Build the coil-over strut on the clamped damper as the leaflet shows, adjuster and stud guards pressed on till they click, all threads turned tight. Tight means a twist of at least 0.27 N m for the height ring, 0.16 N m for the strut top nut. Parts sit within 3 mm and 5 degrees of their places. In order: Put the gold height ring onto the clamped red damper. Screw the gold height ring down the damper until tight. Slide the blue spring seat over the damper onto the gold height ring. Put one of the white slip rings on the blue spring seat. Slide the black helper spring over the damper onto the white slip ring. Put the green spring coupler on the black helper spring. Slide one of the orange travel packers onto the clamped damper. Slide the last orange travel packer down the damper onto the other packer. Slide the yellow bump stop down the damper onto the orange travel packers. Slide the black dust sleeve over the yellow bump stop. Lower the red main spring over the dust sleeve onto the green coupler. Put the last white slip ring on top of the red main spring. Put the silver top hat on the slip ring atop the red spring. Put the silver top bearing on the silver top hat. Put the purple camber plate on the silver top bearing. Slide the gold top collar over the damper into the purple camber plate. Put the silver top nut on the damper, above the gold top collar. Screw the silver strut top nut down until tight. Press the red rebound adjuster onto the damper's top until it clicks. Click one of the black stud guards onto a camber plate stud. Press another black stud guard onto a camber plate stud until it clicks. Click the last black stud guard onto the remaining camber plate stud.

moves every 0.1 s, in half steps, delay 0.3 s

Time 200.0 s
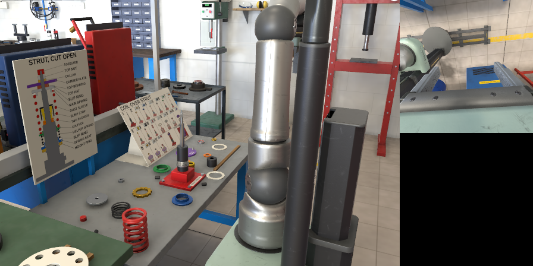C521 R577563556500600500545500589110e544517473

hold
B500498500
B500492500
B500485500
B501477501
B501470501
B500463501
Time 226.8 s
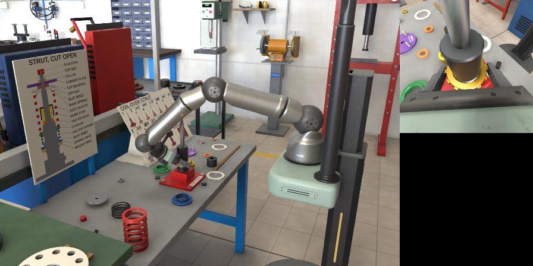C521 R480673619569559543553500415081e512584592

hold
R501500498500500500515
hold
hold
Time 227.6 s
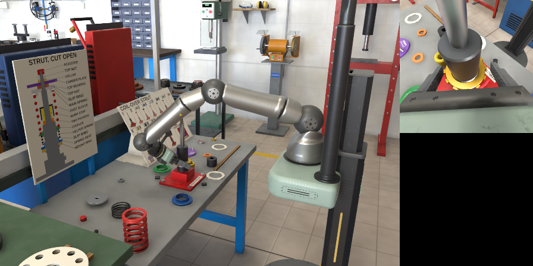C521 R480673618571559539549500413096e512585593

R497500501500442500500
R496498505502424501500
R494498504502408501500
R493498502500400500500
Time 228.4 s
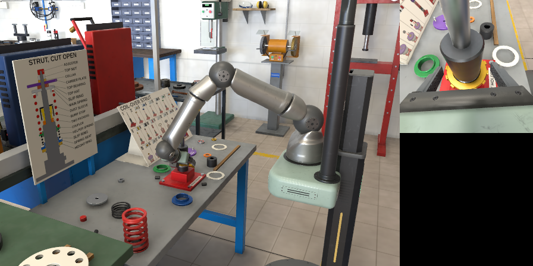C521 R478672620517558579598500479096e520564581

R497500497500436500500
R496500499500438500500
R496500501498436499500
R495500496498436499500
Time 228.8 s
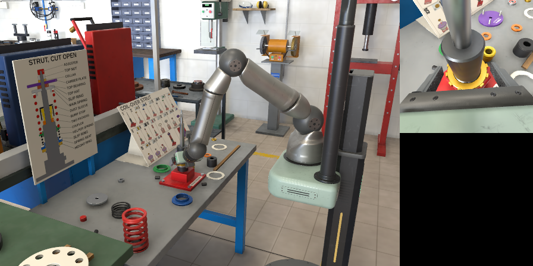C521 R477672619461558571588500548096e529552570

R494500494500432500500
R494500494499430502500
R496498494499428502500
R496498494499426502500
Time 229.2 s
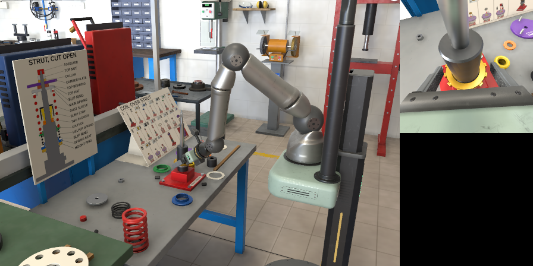C521 R477672619433559545555500583096e531549584

R496498494499424502500
R496498494499424502500e519512584
R497498495499422502500
R499498497499420502500e490528537
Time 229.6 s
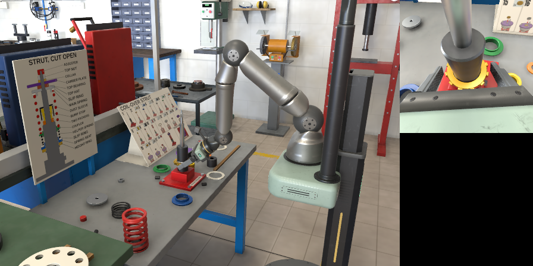C521 R476673618420559509511500599096e533549600

R498498499499416502500e469542511
R501500492499406502500
R505500497500402500500e464562520
R506500500500400500500
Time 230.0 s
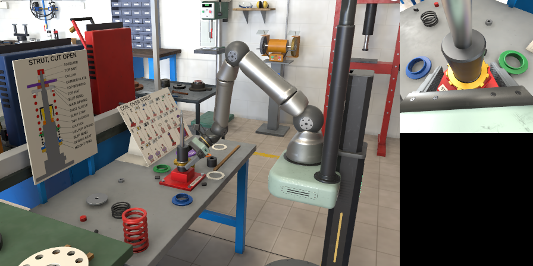C521 R476672617432559457446500584096e532555614

R506500496500408500500
R506502500500424500500
R504500499500440500500
R503500499500458500500
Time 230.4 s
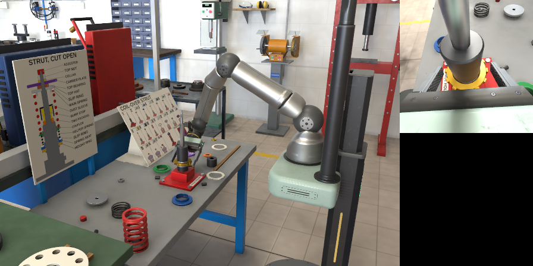C521 R477672616473559424406500534096e526566617

R503500499499474502460
R500500500498490499460
R500500500498498499490
R500500500500500500490
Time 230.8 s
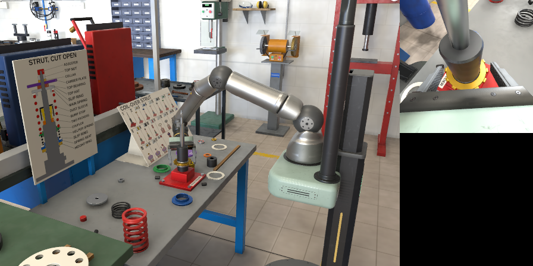C521 R478672616511559420401500487096e520577616

R500500500500508500490
R498500499500522500500
R496500499500540500500
R496500499500556500500
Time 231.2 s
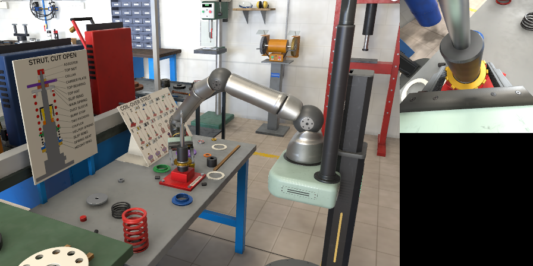C521 R479672616514559420402500483081e520578616

R496500501500568500500
R494500500500578500500
R493500502500582500500
R493500502500582500500e531446483
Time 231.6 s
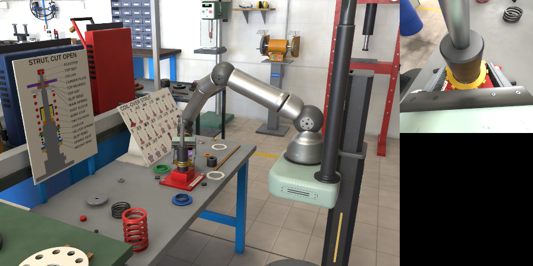C521 R478672616491559420401500512081e523571617

R493500502500582500500
R495500503500582500500
R495500503500580500500e507468454
R497500503501576498500
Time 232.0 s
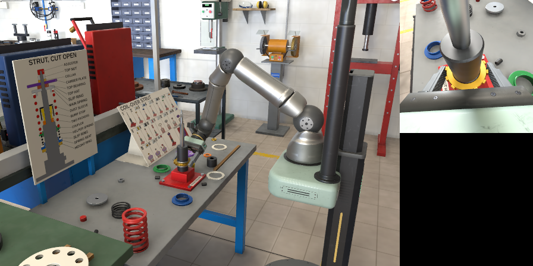C521 R477672616444558441427500568081e531558616

R497500503501574498500e486486415
R499500504500572500500
R499500502500572500500
R501500504500570500500
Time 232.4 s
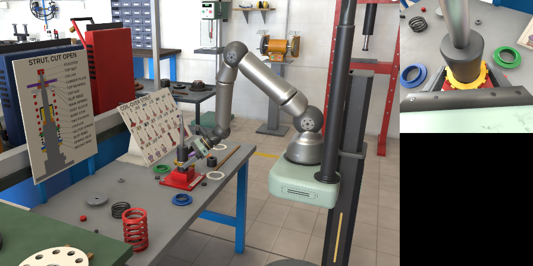C521 R476672618419559492490500599081e532550601

R501500503500568500500e494506397
R503500503500566500500
R503500503500562500500
R503500503500558500500
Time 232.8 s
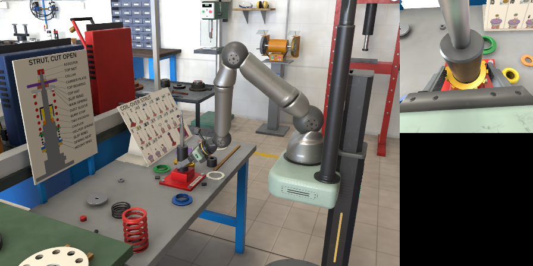C521 R476672619428559536545500590081e530550579

R504500501500556500500e497522438
R502500501502556501500e491518482
R502500501502554501500e482514528
R502500501500562500500e472520554
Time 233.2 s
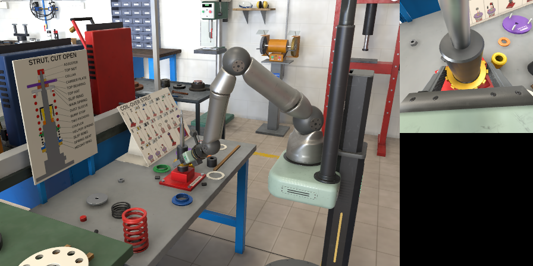C521 R477672620449559563578500563081e530552565

R504500501500574500500
R504500501499582502500
R504500499499584502500
R505500497502584501500
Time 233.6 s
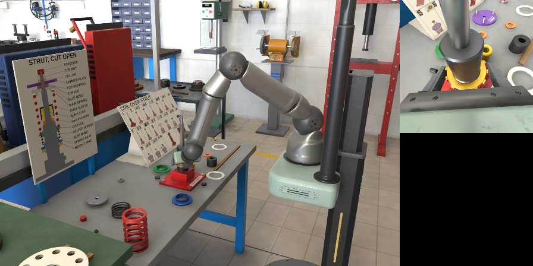C521 R478673620483559579598500522081e527556568

R505500497502582501500
R505502497501576503500
R504502495502568501500e476564560
R503502497502554501500
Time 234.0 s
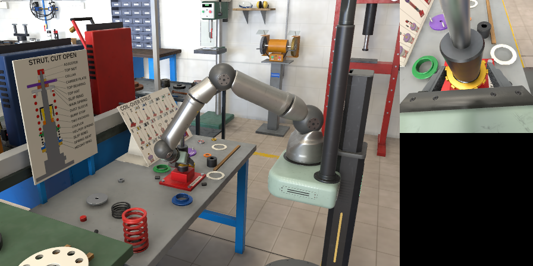C521 R479673620535559573591499458081e518569577

R501502496499540502500e493534542
R501500498499522502500
R501500498502508501500
hold
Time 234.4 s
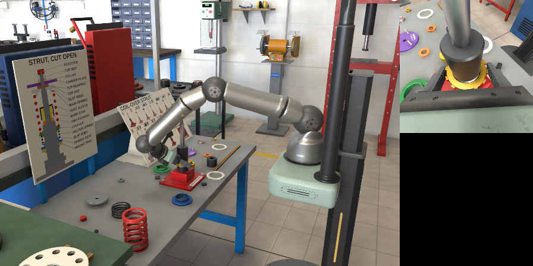C521 R480673619568558544555499416081e512584591

hold
R501500498502500501515
hold
hold
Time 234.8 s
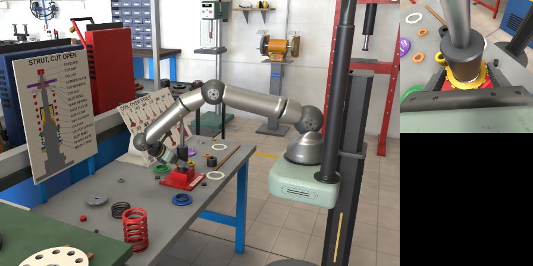C521 R480673619571559540549499413081e512585592

R499500504
R499500502500498500500
R499500502500484500500
R497500503500466500500
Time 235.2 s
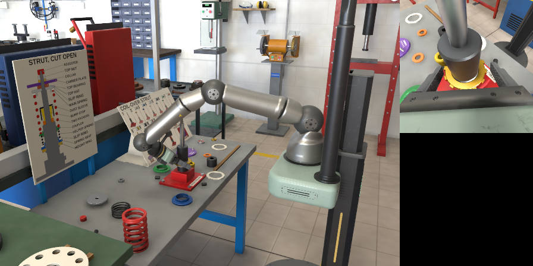C521 R480673618571559540549500413096e512585592

R497500503500448500500
R497498503500430500500
R495498503500414500500
R492498504501402503500
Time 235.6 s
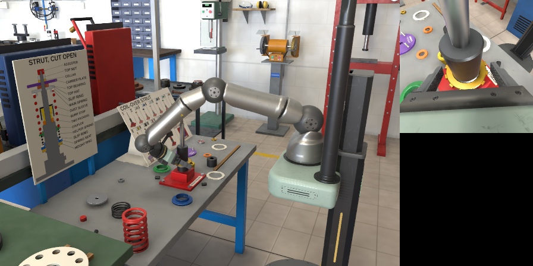C521 R480673619565559549560500420096e512582589

R491498503501398503500
R492498499500400500500
R494500498500412500500e540446462
R497500497500424500500
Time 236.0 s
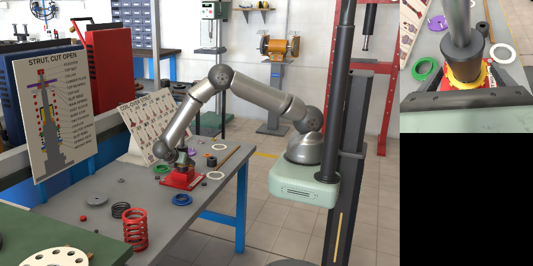C521 R479673620523558578596500472096e519566580

R495500496501430498500e523472487
R496500499501432498500
R495500496498432499500
R495502496498434499500
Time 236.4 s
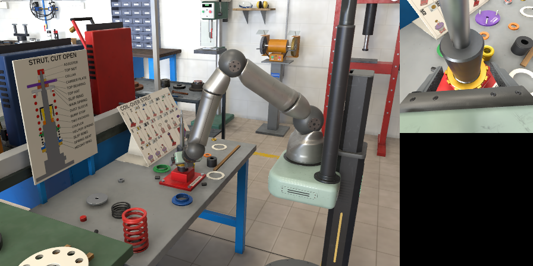C521 R477672620468558575592500539096e528554573

R495500496499432502500
R494498494499430502500
R494498494499428502500
R494498494499426502500
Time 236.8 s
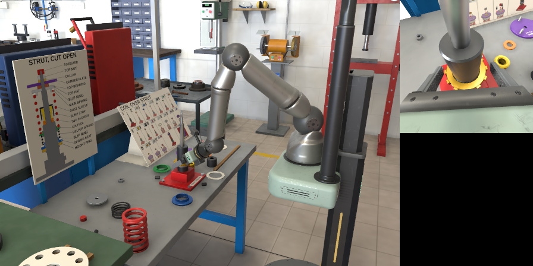C521 R477673619433559545556499583096e531549585

R495498496499424502500
R497498497499424502500
R497498497499424502500e514516574
R497498497499424502500e493526540
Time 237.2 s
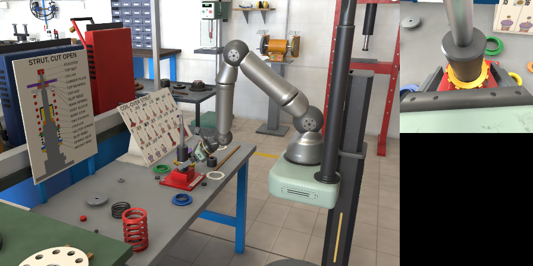C521 R476673617420559503504500600096e534549606

R499498497499420502500e473538512
R501498496499408502500
R505500497500400500500e464562520
R507502498500400500500
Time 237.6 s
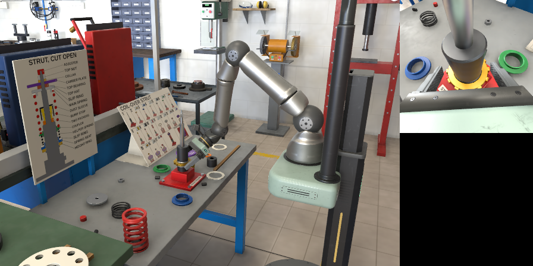C521 R476673616431559458448500586096e533554615

R508502496500406500500
R506500500500420500500
R504500499500436500500
R503500499498454499500
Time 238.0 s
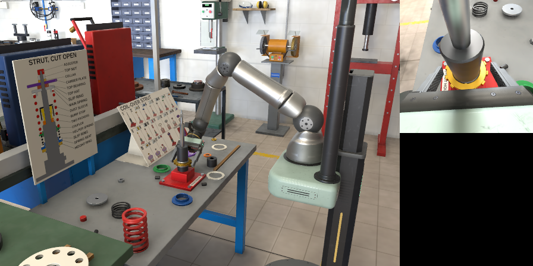C521 R477673616477559422404500528096e525569618

R502500501498470499460
R502500501500486500460
R501500498500498500460
R501500498500500500490
